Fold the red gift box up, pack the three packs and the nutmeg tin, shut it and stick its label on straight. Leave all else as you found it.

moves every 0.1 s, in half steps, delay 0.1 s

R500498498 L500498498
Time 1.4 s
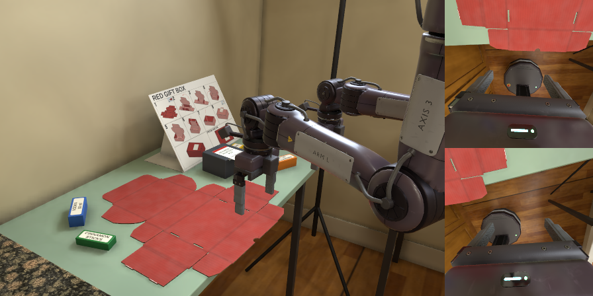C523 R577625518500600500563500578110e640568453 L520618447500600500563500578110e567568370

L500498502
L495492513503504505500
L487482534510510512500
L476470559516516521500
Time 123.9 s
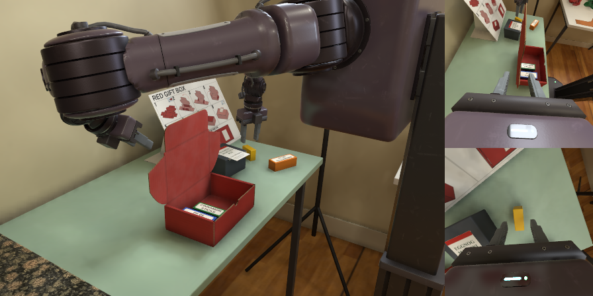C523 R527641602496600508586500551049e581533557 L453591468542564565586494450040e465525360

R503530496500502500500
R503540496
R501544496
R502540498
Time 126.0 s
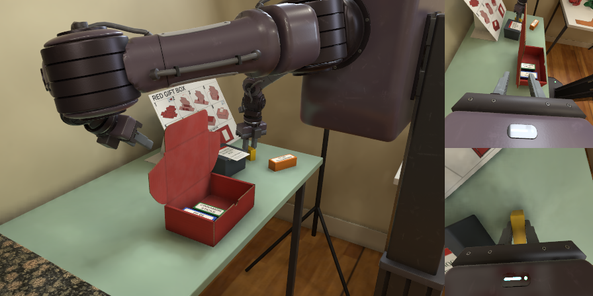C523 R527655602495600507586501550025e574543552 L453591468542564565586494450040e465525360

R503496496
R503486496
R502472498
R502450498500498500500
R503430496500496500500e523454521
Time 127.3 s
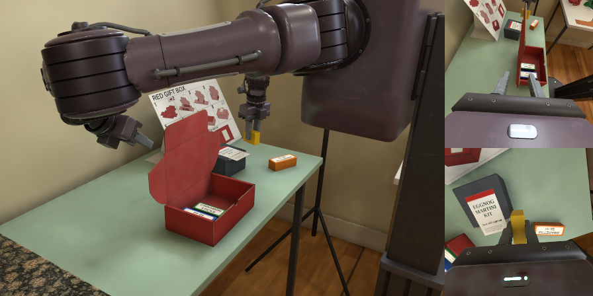C523 R527630577494600507577500563025e595525560 L453591468542564565586494450040e465525360

R498500396498488500500e490498500
R494500395498488500500
R485498397500488500500
R479500398500488500500
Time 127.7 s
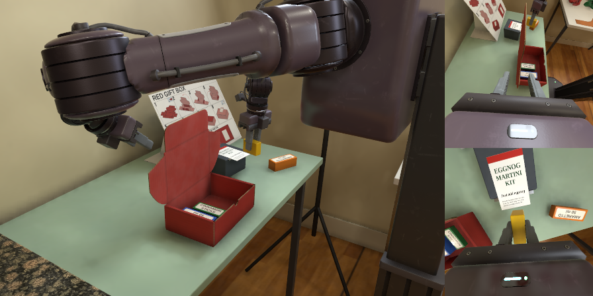C523 R526630554494600506572500570025e595525560 L453591468542564565586494450040e465526360

R468502400500488500500
R459502405500488500500e427512488
R450502409498488500500e418510482
R446500412500488500500
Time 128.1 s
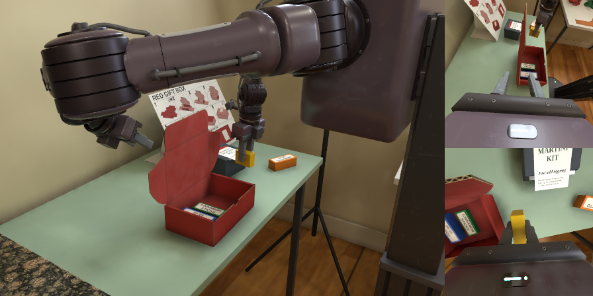C523 R517631532493600506565500576025e584528558 L453591468542564565586494450040e465525360

R444500412500488500500
R443502414500488502500
R443502414500488502500e417514455
R445500416500490500500e418512450
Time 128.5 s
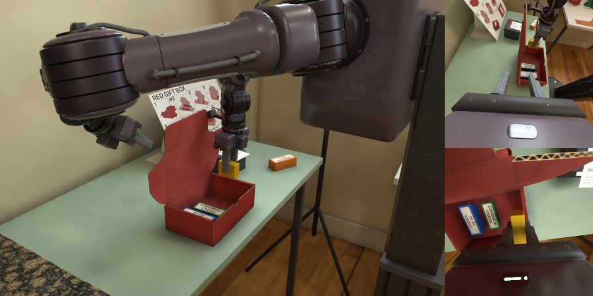C523 R506631516493600505558500581025e566532552 L453591468542564565586494450040e465525360

R451500425500490500500e428510450
R461502439500492500500e445506457
R473500460500494502500
R486498477
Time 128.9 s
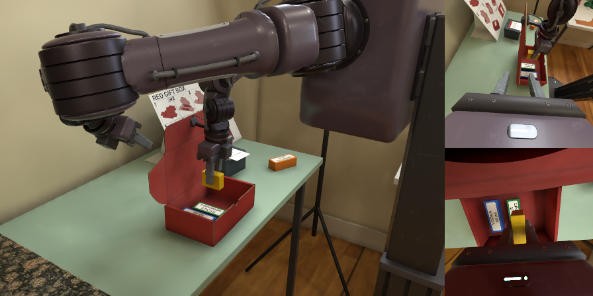C523 R493632498493600505552500586025e550534541 L452591468542564565586494450040e465525360

R496498489
hold
R502500500
hold
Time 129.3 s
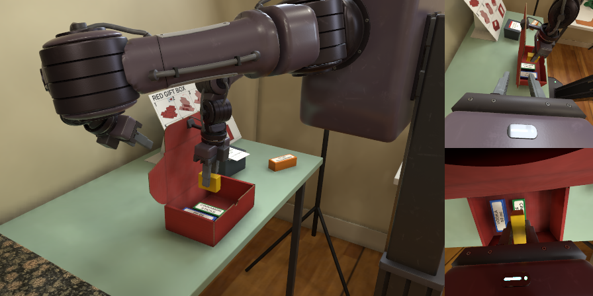C523 R492632496492600505551500586025e547534539 L453591468542564565586494450040e465525360

R502498498
hold
hold
hold
R504498503
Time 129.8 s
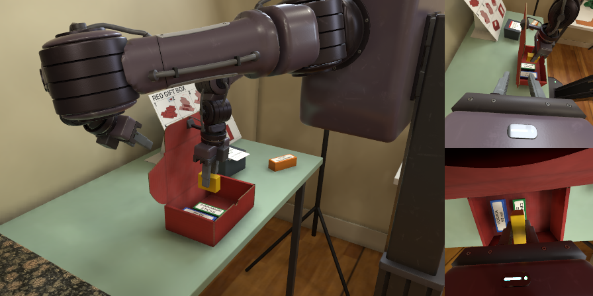C523 R492632495492600505551500586025e547534539 L453591468542564565586494450040e465525360

R503498505
hold
hold
hold
R504508501
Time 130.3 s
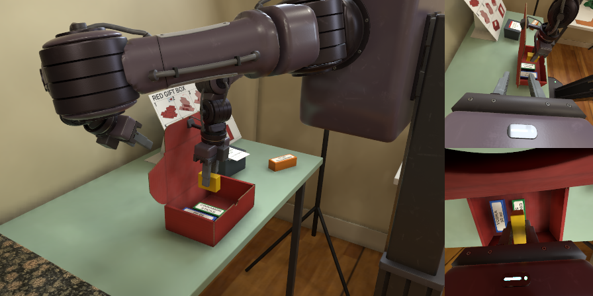C523 R492632496492600505551500586025e548534539 L453591468542564565586494450040e465525360

R504520503
R502536502
R502550502500498500500
R502556500
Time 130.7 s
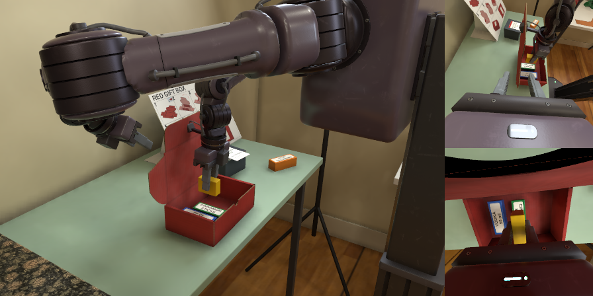C523 R492635496492600504551500586025e547537538 L453591468542564565586494450040e465525360

R502550498
R504536499
R504522501500500500510
R502510502500500500508
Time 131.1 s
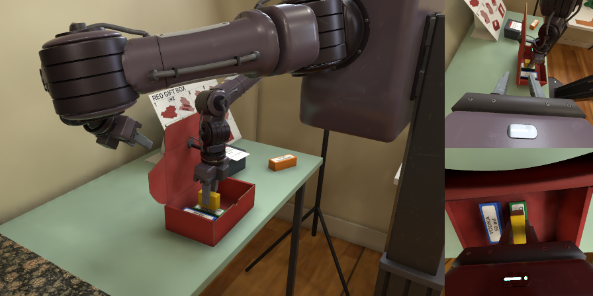C523 R492648496493600504550500586025e547543535 L453591468542564565586494450040e465525360

hold
hold
R504496499
R504488501e496490501
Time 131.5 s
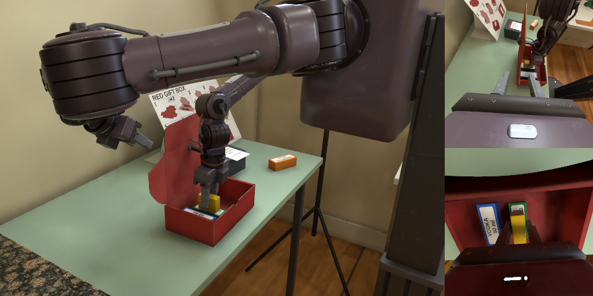C523 R492649496493600504550500586033e547544535 L453591468542564565586494450040e465525360

R502476500e497482506
R504454499e500476510
R510438502500500500532e505470517
R526438515500494500500
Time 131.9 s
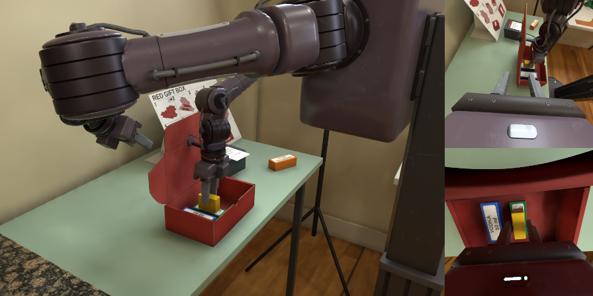C523 R492644496493600504550500586033e547540536 L453591468542564565586494450040e465525360

R543448531500486500500
R555468555500478500500
R559490574500472500500
R561500583500468500500e574474549
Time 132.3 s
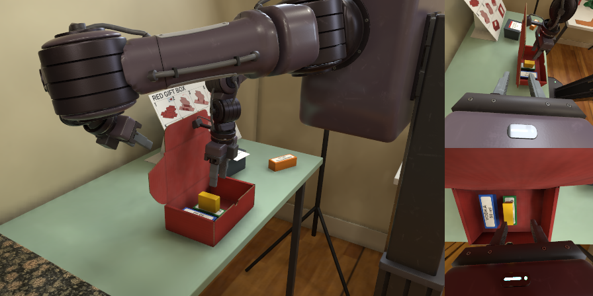C523 R498633501492600504544500590049e556533546 L453591468542564565586494450040e465525360

R559500583500468500500e575470543
R560498581500470500500e577476535
R562500581500470500500e580478530
R560500581500468500500
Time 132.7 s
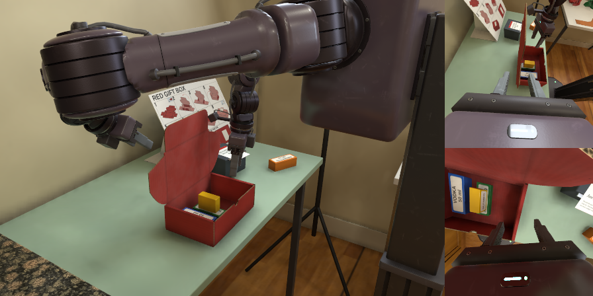C523 R513633521491600502519500598065e574527556 L453591468542564565586494450040e465525360

R560498581500468500500
R559498583500470500500
R560500581500470500500
R560500581500468500500e557480503
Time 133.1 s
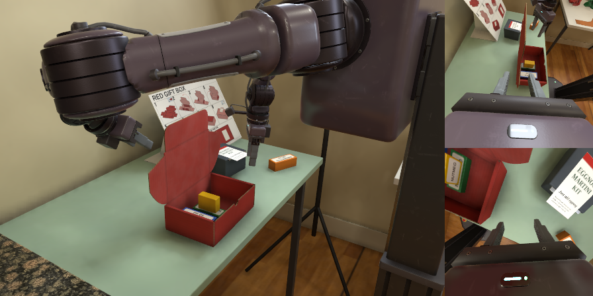C523 R526633539491600499495500600065e592523560 L453591468542564565586494450040e465525360

R560500581502468500500e551480500
R560498581502468500500e552494496
R560498581500470498500e554506492
R562500581500470498500e544506492
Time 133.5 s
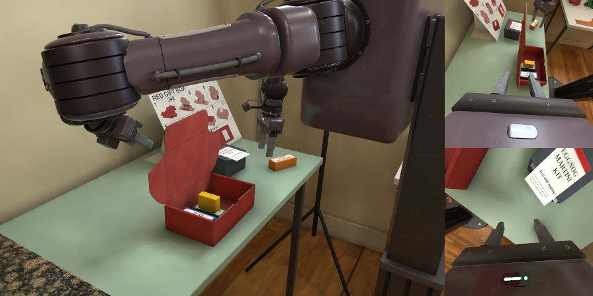C523 R539633557491600497471500596065e606520559 L453591468542564565586494450040e465526360

R560502579500468500500e527498495
R556506578500468500500
R553516573502472500500
R539536550502480500500
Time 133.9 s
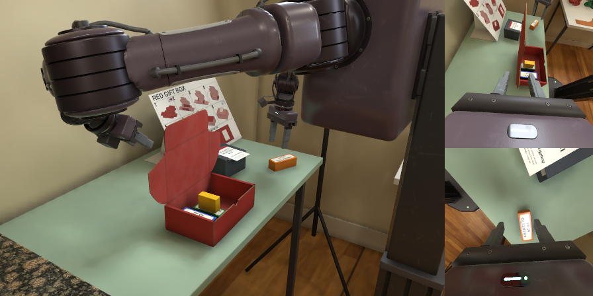C523 R552634575492600495450501586065e614520558 L453591468542564565586494450040e464525360

R523550529502488500500
R510542510e479526504
R502524500
R500510498500500500500
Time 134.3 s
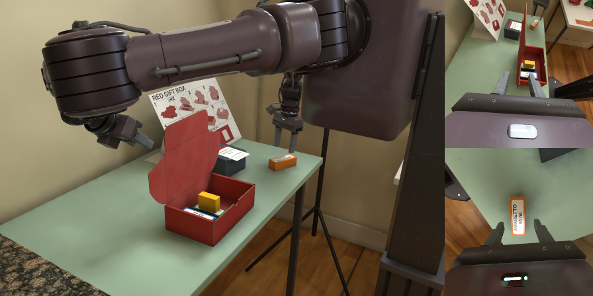C523 R558643583493600495441500581065e612524558 L453591468542564564586494450040e464525360

R500502498
hold
R500500498
hold
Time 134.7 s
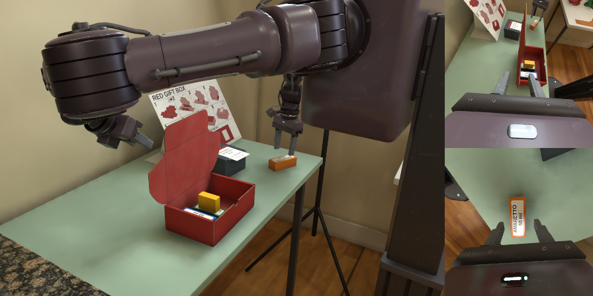C523 R558644583493600495441500581065e612525558 L453591468542564565586494450040e465525360

hold
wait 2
R501498496
R499498494
hold
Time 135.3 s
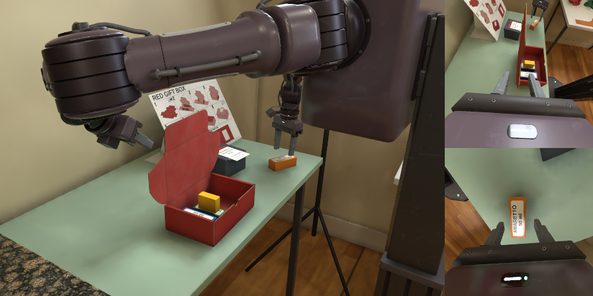C523 R558645583493600495441500581065e611525558 L453591468542564565586494450040e465525360

hold
hold
R501508496500504500500
R499522494500510500500
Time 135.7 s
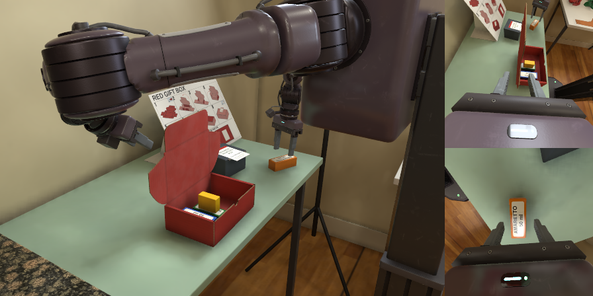C523 R558645583493600495441500581065e611525558 L453591468542564565586494450040e465525360

R499538494502510500500
R501546496502508500500
R501540496
R502528498
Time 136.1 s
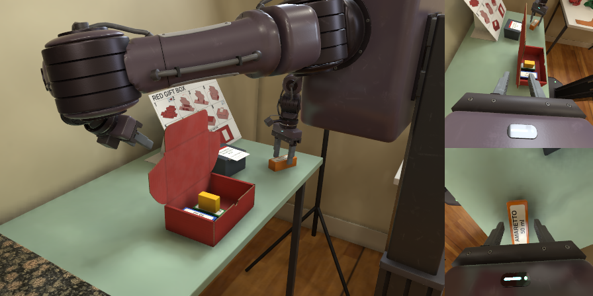C523 R557654582493600496447500585065e608529558 L453591468542564565586494450040e465525360

R502512498500500500500
R502502498
hold
R500498498500500500470
hold
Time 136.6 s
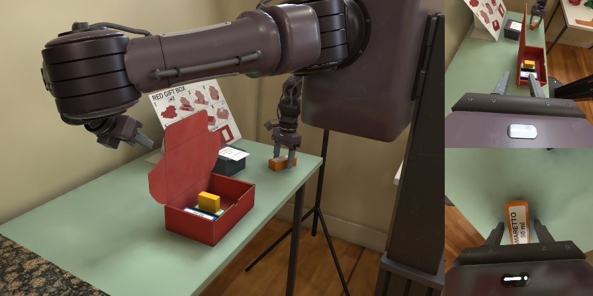C523 R557657582493600495447500585065e606531558 L453591468542564565586494450040e465525360

hold
hold
hold
hold
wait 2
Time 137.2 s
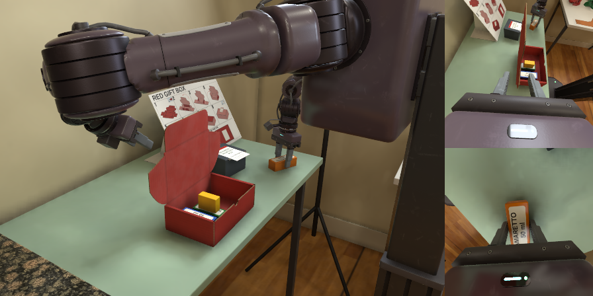C523 R557657582493600495447500585040e606531558 L453591468542564565586494450040e465525360

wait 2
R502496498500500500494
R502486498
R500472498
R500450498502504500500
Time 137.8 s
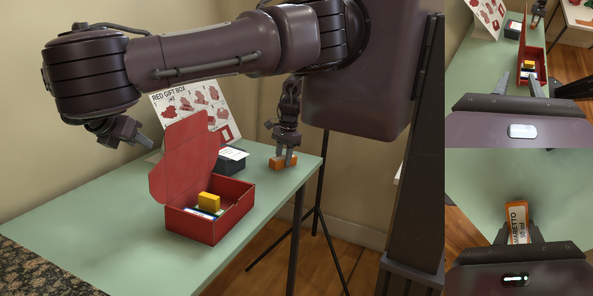C523 R557655582493600495447500585040e607531558 L453591468542564565586494450040e465525360

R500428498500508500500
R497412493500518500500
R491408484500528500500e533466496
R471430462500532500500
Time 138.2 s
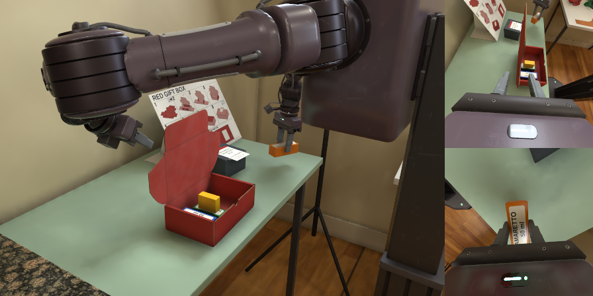C523 R557639581492600497456499590038e615525558 L453591468542564565586494450040e465525360

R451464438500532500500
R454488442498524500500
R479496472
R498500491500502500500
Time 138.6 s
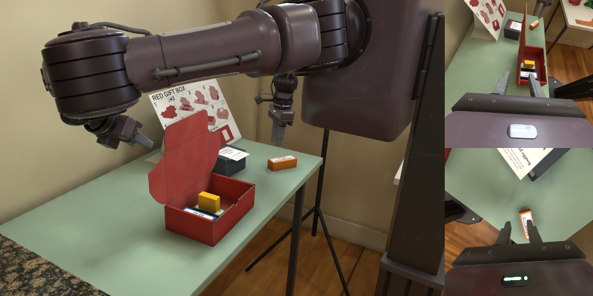C523 R548631571491600498475500597034e616522557 L453591468542564565586494450040e464525360

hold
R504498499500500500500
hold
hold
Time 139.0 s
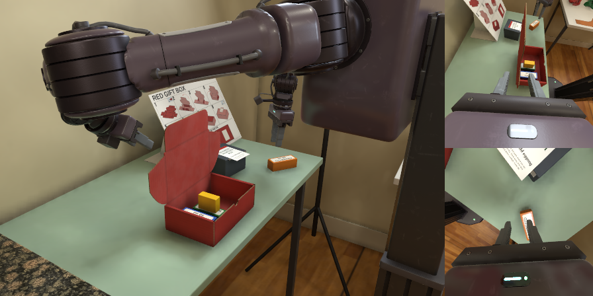C523 R548631571492600498475500597034e616522558 L453591468542564565586494450040e465525360

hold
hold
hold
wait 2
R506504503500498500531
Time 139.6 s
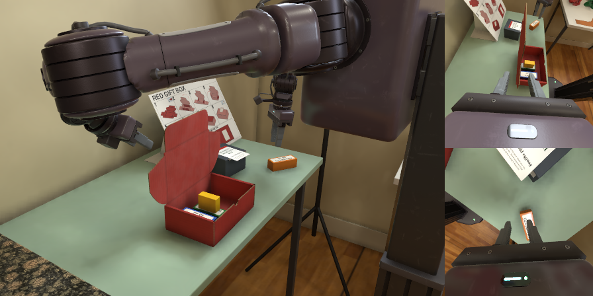C523 R548631571492600498475500597034e615522558 L453591468542564565586494450040e464525360

R512514511500494500500
R523528521500490500500
R529538530500486500500
R532542533500484500500
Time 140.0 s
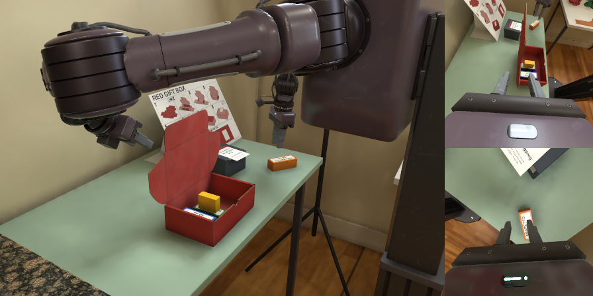C523 R551635574492600498471500596034e615523558 L453591468542564565586494450040e464525360

R530540532500484500500
R522528523500488500500
R512514512
R507506505502498500500
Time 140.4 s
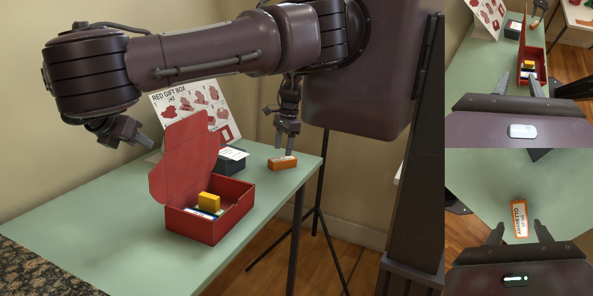C523 R556643580493600496461500592065e613525558 L453591468542564565586494450040e464525360

R504502501502498500500
hold
hold
hold
hold
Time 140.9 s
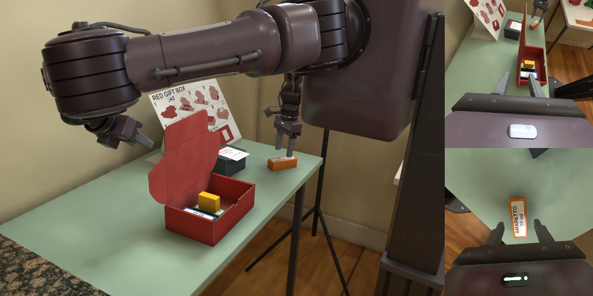C523 R557645581492600497459500591065e613526558 L453591468542564565586494450040e465525360

hold
R500508498
R500522498
R500538498
R500548498500500502500
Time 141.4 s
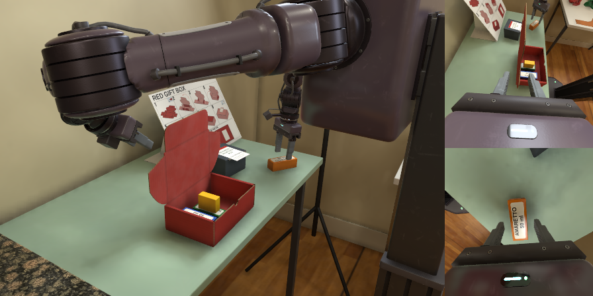C523 R557648581492600497459500591065e612527558 L453591468542564565586494450040e464525360

R500540498
R500526498500500500500
R500512498
hold
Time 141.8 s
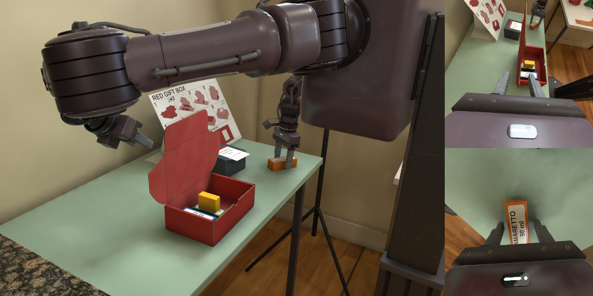C523 R557656581492600496459500591065e608531558 L453591468542564565586494450040e464525360

hold
R502498498500500500470
hold
hold
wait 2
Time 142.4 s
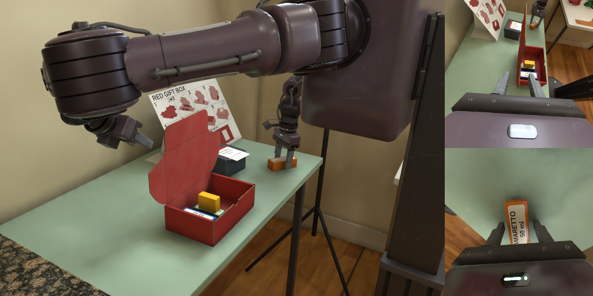C523 R557657581492600496459500591055e607532558 L453591468542564565586494450040e465525360

hold
R500496498
R500486498
R500474498500500500494
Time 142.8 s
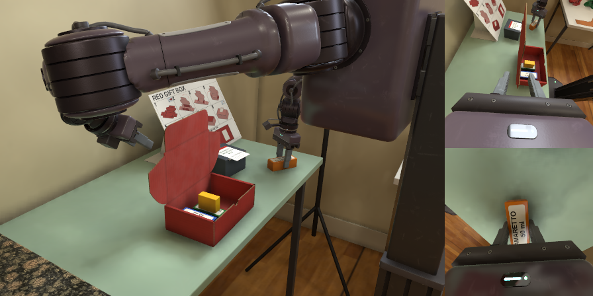C523 R557656581492600496459500591040e607532558 L453591468542564565586494450040e465525360

R500452498500502500500e516476501
R500428498500506500500e529466499
R499410496500516500500e537464497
R492408486500524500500e536470495
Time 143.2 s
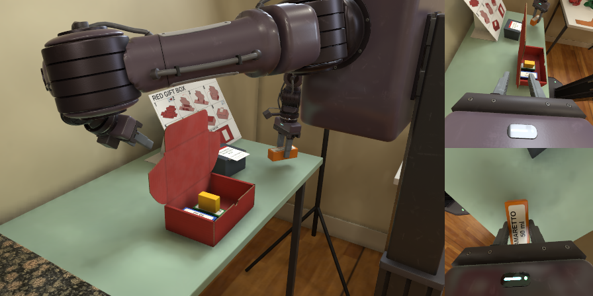C523 R557644581492600497463500593039e612526558 L453591468542564565586494450040e465525360

R471430460500528500500e517482497
R449460435500530500500e487494504
R437484423500528500500
R434496418498526500500
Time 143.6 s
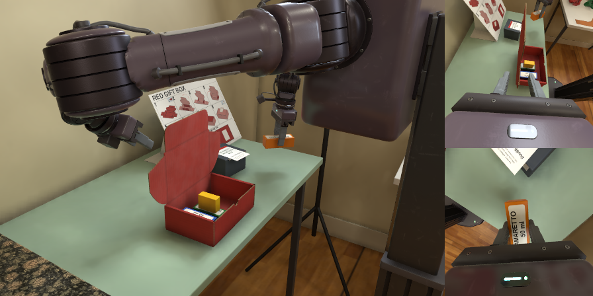C523 R549631572491600499483500599039e617522557 L453591468542564565586494450040e464525360

R434498418498526500500
R436498418500526500500
R439498417500526500500e429510507
R439498417500526502500e424514502
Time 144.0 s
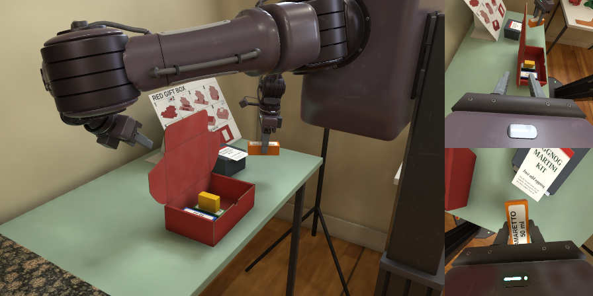C523 R534631554491600500503500600039e606525559 L453591468542564565586494450040e464525360

R436498418500526502500e423514499
R439502417500526500500
R441500417500526500500
R441500415498526500500
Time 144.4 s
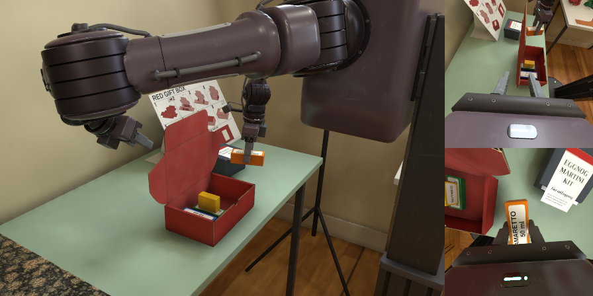C523 R520632536491600502523500597039e590528559 L453591468542564565586494450040e465526360

R441502417500526500500
R442502420500526500500e413522467
R449502427500524502500e423518465
R459500439500520502500e435516465
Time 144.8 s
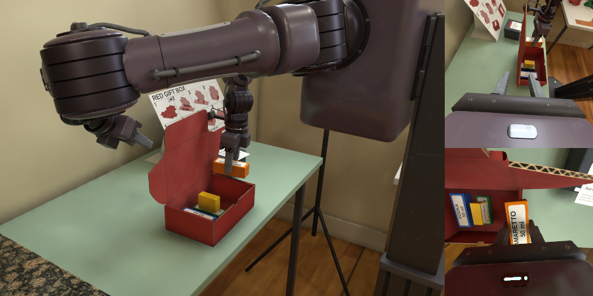C523 R506633518492600503542500591039e571533554 L453591468542564565586494450040e465525360

R473500458500514500500
R486498477500508500500
R496498491
R501498496
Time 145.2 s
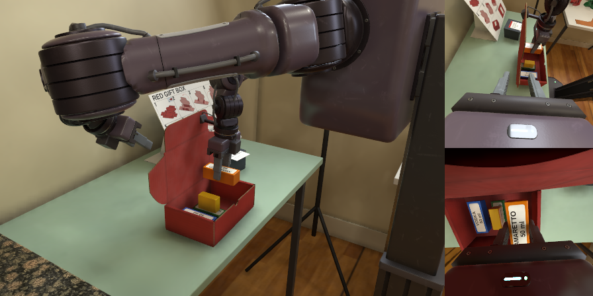C523 R500633510493600504550500587039e561536548 L453591468542564565586494450040e465525360

hold
hold
R502498500
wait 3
R504498503
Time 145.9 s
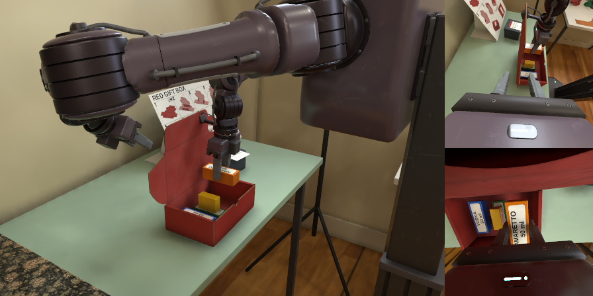C523 R500633509492600504550500587039e560536548 L453591468542564565586494450040e465525360

hold
R504498503
hold
hold
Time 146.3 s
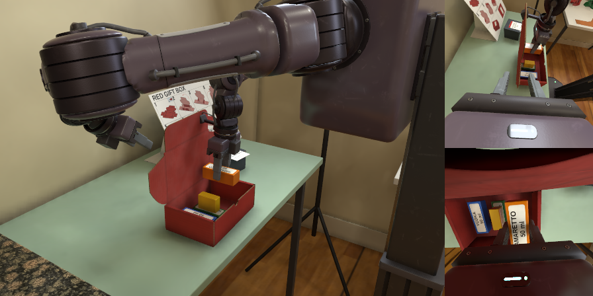C523 R500633510492600504550500587039e560536548 L453591468542564565586494450040e465525360

hold
R506510501
R508524502
R508548502
R504566501
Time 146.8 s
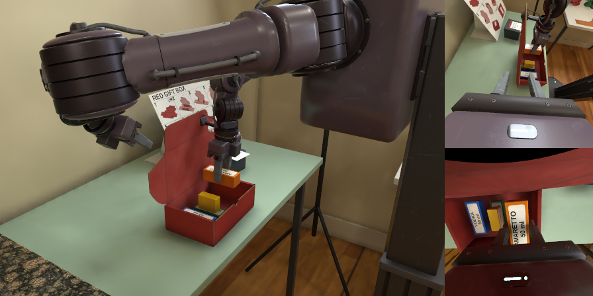C523 R501636510492600504550500587039e561537548 L453591468542564565586494450040e465525360

R504574501e491532482
R504568501e490530480
R502548498e493524484
R502530500500500502510e496516489
